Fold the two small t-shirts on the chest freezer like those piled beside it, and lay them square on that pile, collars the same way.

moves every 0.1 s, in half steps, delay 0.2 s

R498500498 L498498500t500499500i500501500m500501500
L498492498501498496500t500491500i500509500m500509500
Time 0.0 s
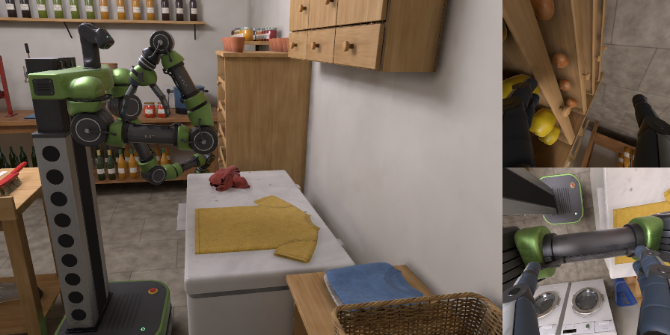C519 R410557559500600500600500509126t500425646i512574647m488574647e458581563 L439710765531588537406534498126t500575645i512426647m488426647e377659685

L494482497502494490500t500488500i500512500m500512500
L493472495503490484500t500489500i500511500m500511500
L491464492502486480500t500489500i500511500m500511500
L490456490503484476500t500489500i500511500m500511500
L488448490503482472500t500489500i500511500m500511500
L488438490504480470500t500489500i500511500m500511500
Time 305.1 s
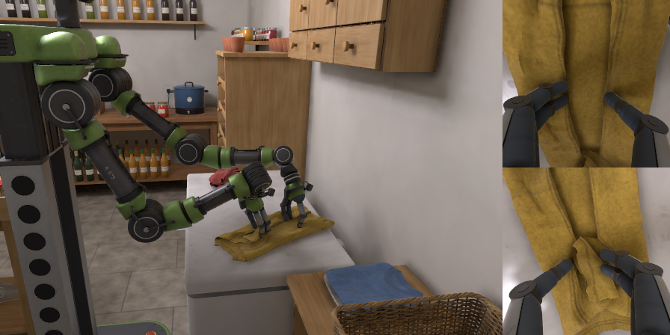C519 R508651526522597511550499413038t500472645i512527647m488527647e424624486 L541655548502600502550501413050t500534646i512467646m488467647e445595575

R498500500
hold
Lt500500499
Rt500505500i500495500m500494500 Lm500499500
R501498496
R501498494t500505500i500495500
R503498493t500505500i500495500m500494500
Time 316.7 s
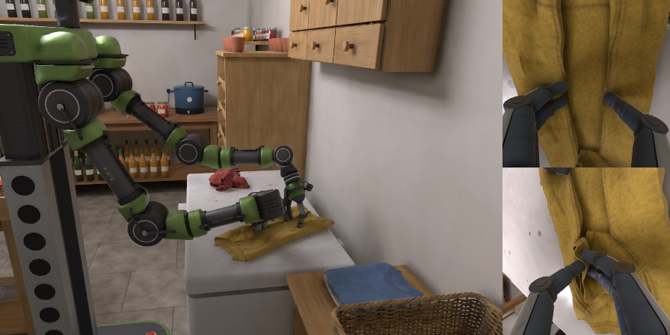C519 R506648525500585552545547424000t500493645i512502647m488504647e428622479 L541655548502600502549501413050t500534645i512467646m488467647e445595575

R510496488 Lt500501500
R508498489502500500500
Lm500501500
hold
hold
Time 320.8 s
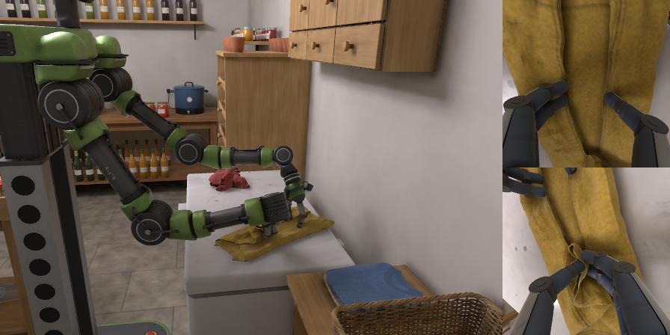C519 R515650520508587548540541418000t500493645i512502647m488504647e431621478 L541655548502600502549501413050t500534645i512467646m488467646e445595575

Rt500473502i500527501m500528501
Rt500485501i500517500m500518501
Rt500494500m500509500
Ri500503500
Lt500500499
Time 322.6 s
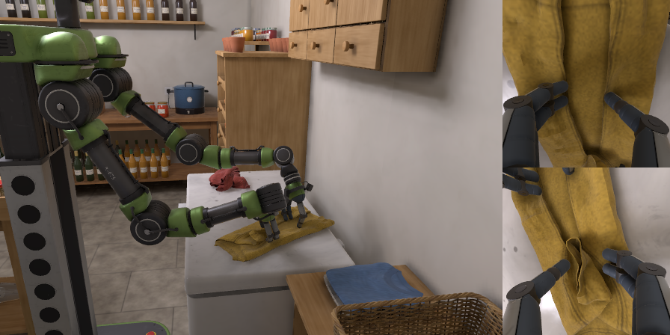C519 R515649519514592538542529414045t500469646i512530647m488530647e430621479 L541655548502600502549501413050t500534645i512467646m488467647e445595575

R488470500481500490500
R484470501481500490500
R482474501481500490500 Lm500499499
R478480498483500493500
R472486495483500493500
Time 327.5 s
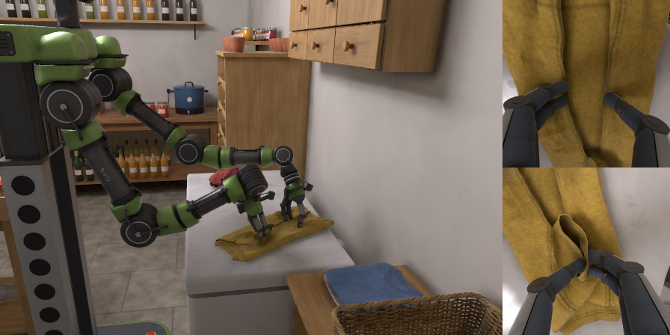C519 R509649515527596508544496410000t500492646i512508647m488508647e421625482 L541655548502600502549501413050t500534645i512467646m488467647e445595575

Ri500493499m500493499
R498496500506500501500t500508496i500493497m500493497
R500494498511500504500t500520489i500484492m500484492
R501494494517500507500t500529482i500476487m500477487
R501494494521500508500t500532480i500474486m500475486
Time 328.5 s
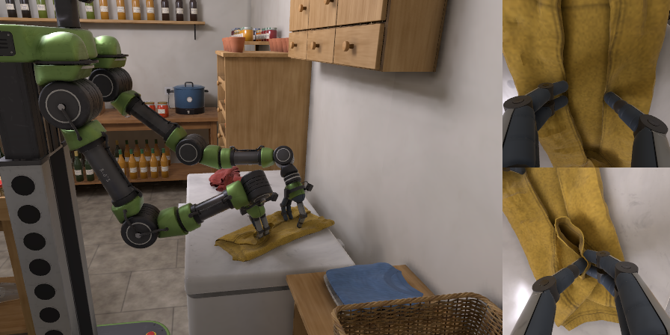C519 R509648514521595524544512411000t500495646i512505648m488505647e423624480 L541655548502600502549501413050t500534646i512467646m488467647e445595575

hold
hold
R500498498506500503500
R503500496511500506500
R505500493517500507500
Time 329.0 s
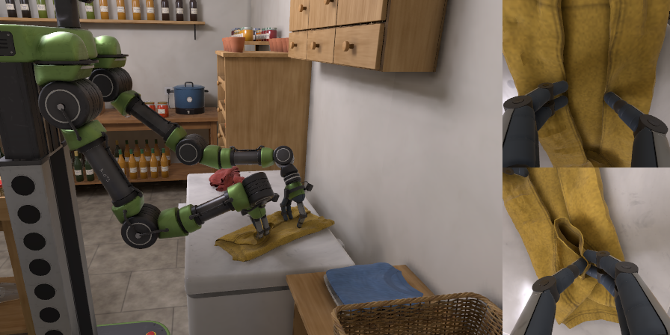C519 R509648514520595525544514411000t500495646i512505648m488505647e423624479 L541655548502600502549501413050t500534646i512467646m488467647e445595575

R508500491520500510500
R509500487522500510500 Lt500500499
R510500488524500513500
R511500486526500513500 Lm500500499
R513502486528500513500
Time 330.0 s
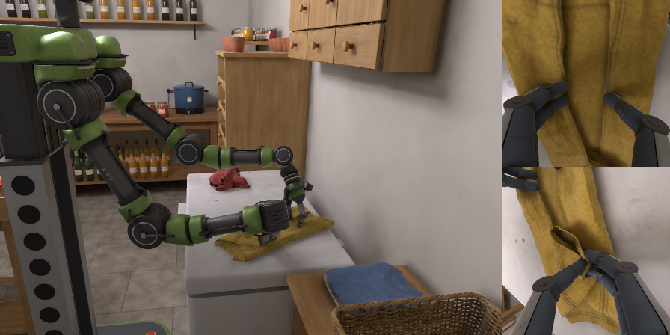C519 R513649510505584553539547421000t500495646i512505648m488505647e431621474 L541655548502600502549501413050t500534645i512467646m488467646e445595575

R500502498506500503500
Lt500501500
hold
hold
Rt500526483i500479488m500479488
Rt500509493i500494495m500494495
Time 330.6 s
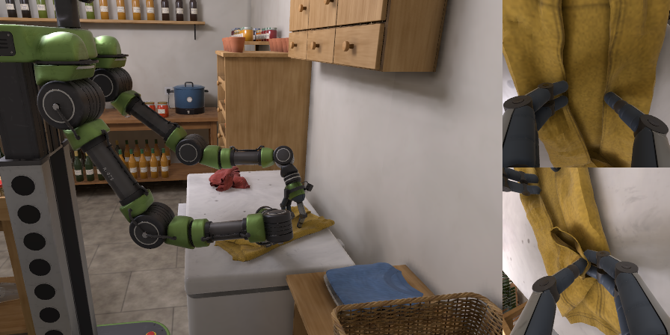C519 R514650509503581559537554424000t500495646i512505648m488505647e433620472 L541655548502600502549501413050t500534646i512467646m488467647e445595575

Rt500489499i500512499m500512499
Rt500483499i500514499m500514499
Rt500479500i500520500m500520500
Rt500487501i500512501m500513501
Rt500495501m500506501
Ri500501501
hold
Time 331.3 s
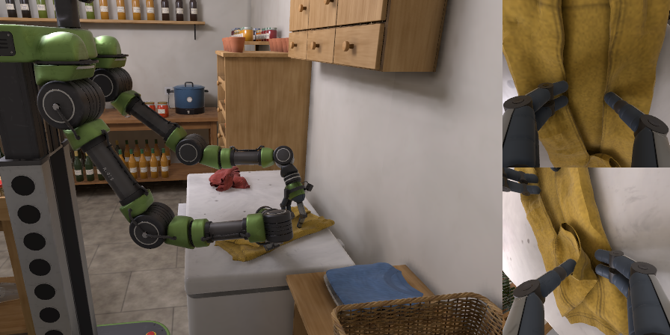C519 R514650509503581558537554424030t500475645i512523646m488523646e433620472 L541655548502600502549501413050t500534646i512467646m488467647e445595575

Ri500499500
R498498498496500497500
R499498496487500493500
R500498492480500490500 Lt500500501
R502496492476500487500
R502496490476500487500
R502496490474500487500 Lt500500499m500500499
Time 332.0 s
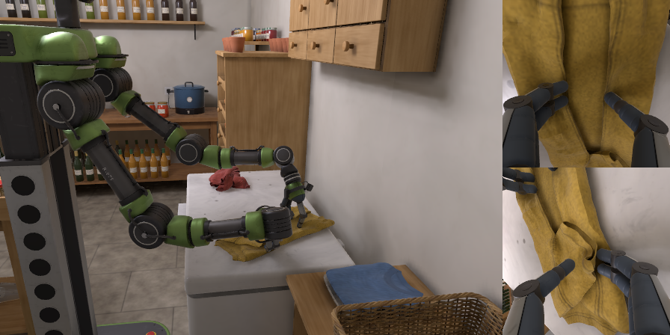C519 R514651508505584554538548421030t500476646i512523647m488523647e432620473 L541655548502600502549501413050t500534646i512467646m488467647e445595575

R502496492474500487500 Lt500500499
R503496494474500485500
R503496494474500485500 Lm500500501
R503498494477500483500 Lm500500501
R503496494477500483500
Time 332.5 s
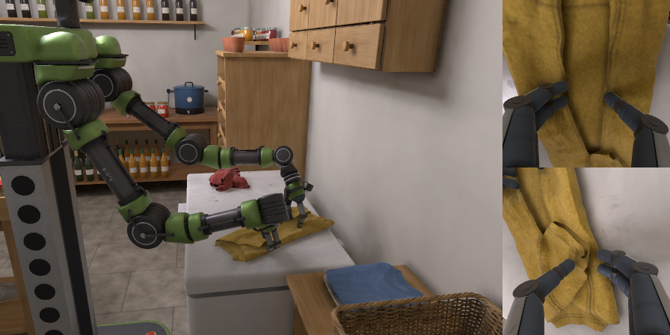C519 R515650505514591538542530414030t500476646i512523647m488523647e430621474 L541655548502600502549501413050t500534645i512467646m488467646e445595575

R505496497477500483500
R505496497474500485500
R505498495474500485500
R505500495477500483500
R505500495477500481500
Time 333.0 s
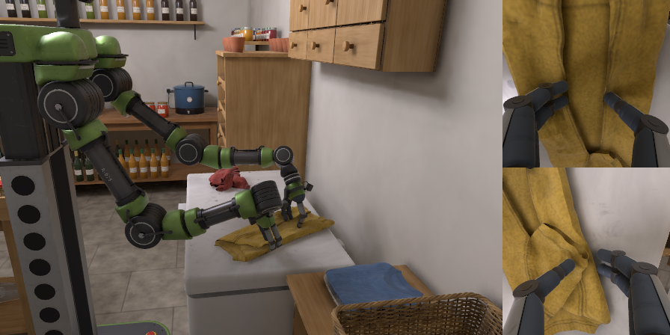C519 R517650504525595520544508411030t500476646i512523647m488523647e427623477 L541655548502600502549501413050t500534645i512467646m488467647e445595575

R505506495477500481500
R505516495477500483500
R503512496482500486500
R502490500494500491500
R500472502501500496500
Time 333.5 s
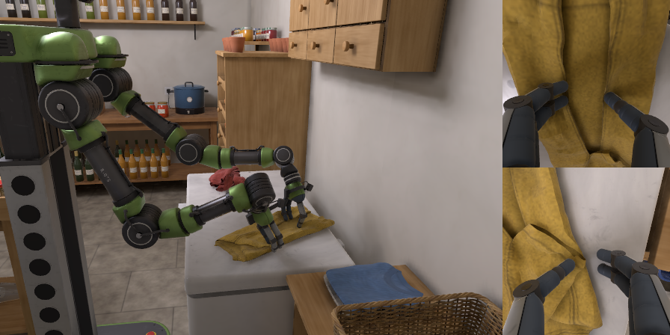C519 R519652502537593505544488411030t500476646i512523647m488523647e423624479 L541655548502600502549501413050t500534645i512467646m488467647e445595575

R497464504506500499500 Lm500499499
R494464509506500501500 Lt500501501m500499500
R491466517508500502500
R487470526507500503500
R485474534507500503500
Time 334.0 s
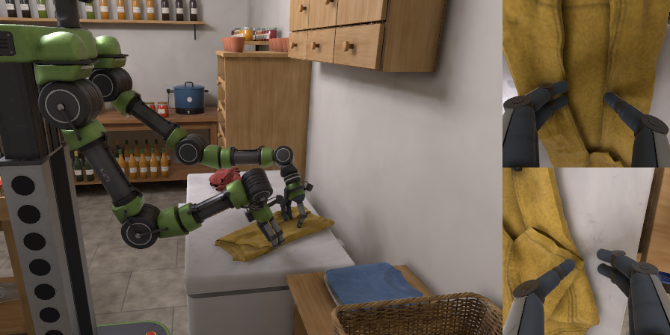C519 R519648502539592505544487411030t500476646i512523647m488523647e424624479 L541655548502600502549501413050t500534645i512467646m488467646e445595575

R484480540507500503500
R488486541506500503500
R490492541
R492496541 Lt500500499
R494502540
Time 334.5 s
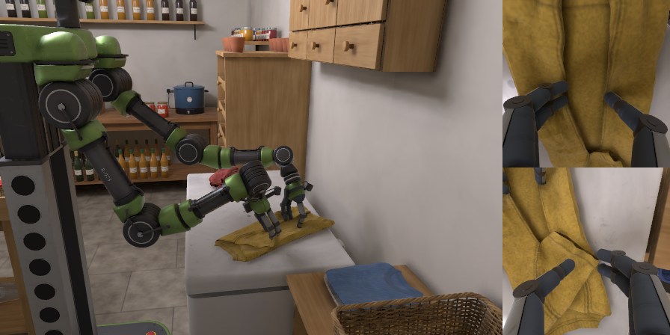C519 R516643509537592510544492410030t500476646i512523647m488523647e424624481 L541655548502600502549501413050t500534646i512467646m488467647e445595575

R494506540 Lm500501500
R494512540
R496518542498500498500
R500518533
R507514516496500497500
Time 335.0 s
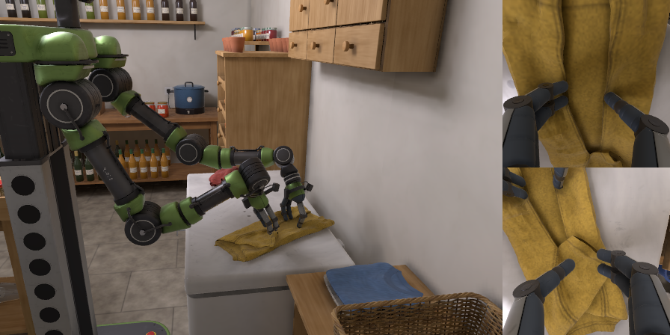C519 R515644518536593511544493410030t500476646i512523647m488523647e423624484 L541655548502600502549501413050t500534645i512467646m488467647e445595575

R514508501494500497500 Lm500499500
R518506493494500497500
R518506489494500497500 Lt500500501
R516508489494500497500
R514508489494500497500
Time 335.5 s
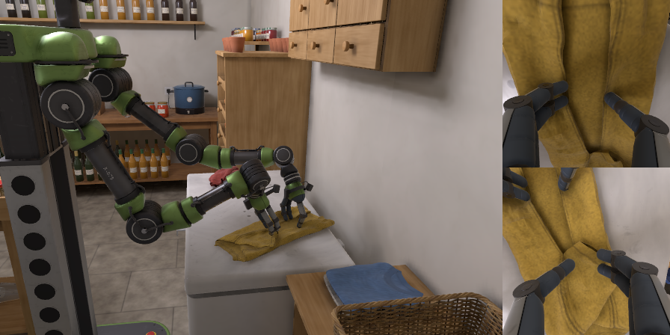C519 R518647520538592508544489411030t500476646i512523647m488523647e425623485 L541655548502600502549501413050t500534645i512467646m488467647e445595575

R512512488494500497500
R512514490494500497500
R510516492494500497500
R507518493
R503520494
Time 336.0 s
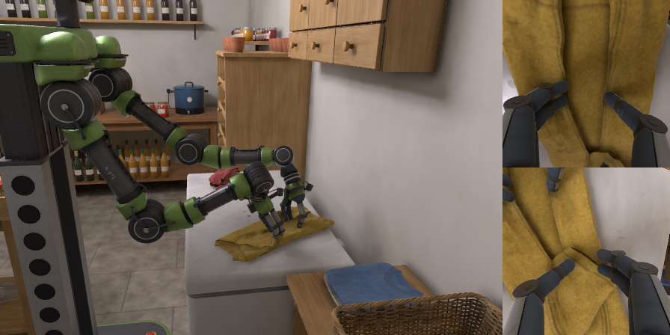C519 R521649518540592505543486411030t500476646i512523647m488523647e426623485 L541655548502600502549501413050t500534646i512467646m488467647e445595575

R499512496
R497496495504500501500 Lt500500499
R495480495506500503500
R493470495507500503500
R491468494509500504500
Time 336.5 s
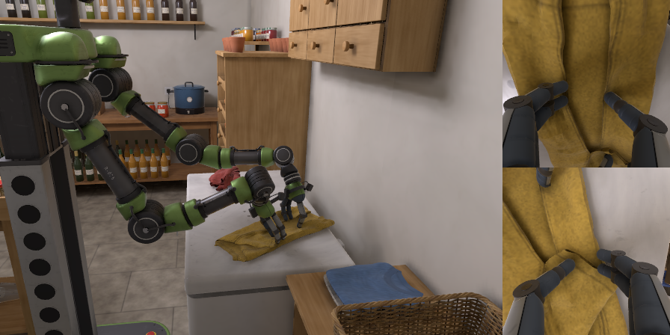C519 R522652517540591503543484411030t500476646i512523647m488523647e425623484 L541655548502600502549501413050t500534646i512467646m488467647e445595575

R491466494509500504500
R493472493507500503500
hold
hold
hold
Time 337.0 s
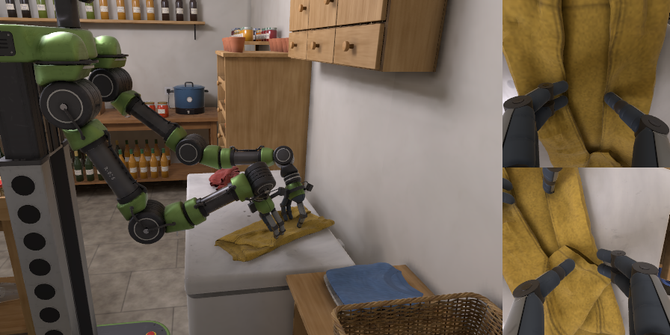C519 R521646515538592509544491410030t500476646i512523647m488523647e427623483 L541655548502600502549501413050t500534645i512467646m488467647e445595575

Lt500500501
hold
R494498501t500497500i500504500m500504500
R484498501499502504500t500493500i500507500m500507500
R470498498500504508500
R458500496500506510500
R452500495500508512500
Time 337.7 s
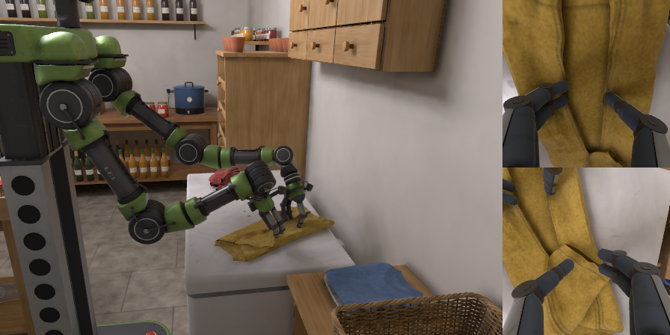C519 R520645515537592510544492410036t500473646i512526647m488526647e427623483 L541655548502600502549501413050t500534646i512467646m488467647e445595575

R446500496497508514500
R444502495497510516500
R446502496499510518500 Lm500500501
R450504497499512518500
R458506496498512520500
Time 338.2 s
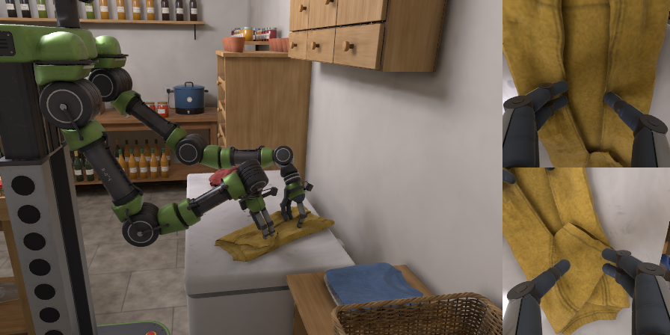C519 R509646514528596507539495408044t500469646i512530647m488530647e421625482 L541655548502600502549501413050t500534646i512467646m488467647e445595575

R466506498499512518500
R474508497499510518500 Lt500500499
R482510499499510516500 Lm500500499
R490518500498506512500
R496528501
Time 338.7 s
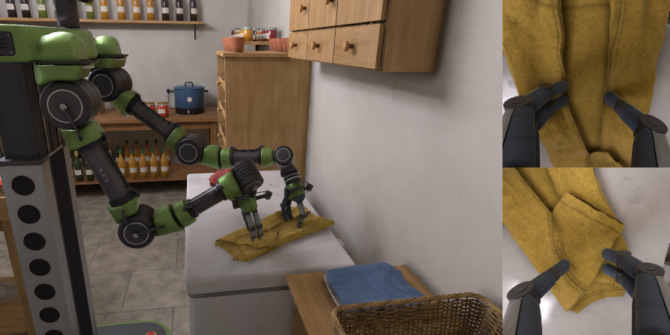C519 R502647513516599504532499405044t500469646i512530647m488530647e419626482 L541655548502600502549501413050t500534645i512467646m488467647e445595575

R498534502500502502500 Lm500499500
R498534500
R498524500
Lt500500501
hold
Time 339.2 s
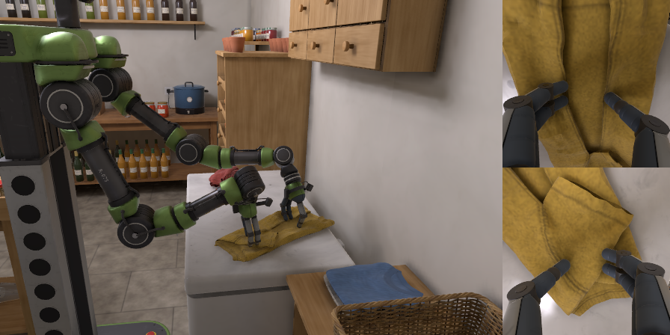C519 R501653513512599503529500404044t500469646i512530647m488530647e419626482 L541655548502600502549501413050t500534645i512467646m488467646e445595575

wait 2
R498502502 L498502500
R498504502 L498504500
hold
Rt500501499i500500499 Lt500501500
hold
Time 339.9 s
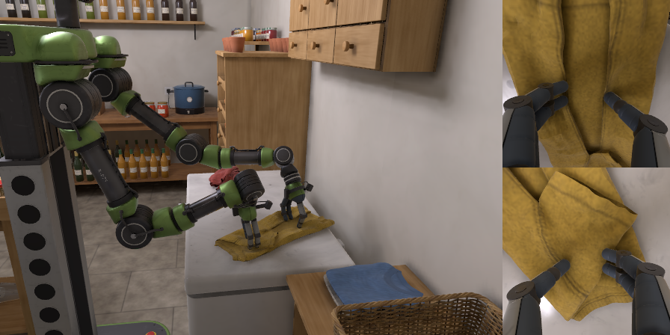C519 R501654513512599503529500404044t500469646i512530647m488530647e418626482 L541655548502600502549501413050t500534646i512467646m488467646e445595575

L498502502
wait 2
R493502505500502500500t500500501 L496502501500502500500
R486502508500506500500 L494502501500506500500
R481502513500510500500 L492502500500508500500
R477502516500512500500i500500501 L488502500500510500500
R472502519500514500500 L486502499500514500500
R470502521500514500500 L486502499500516500500
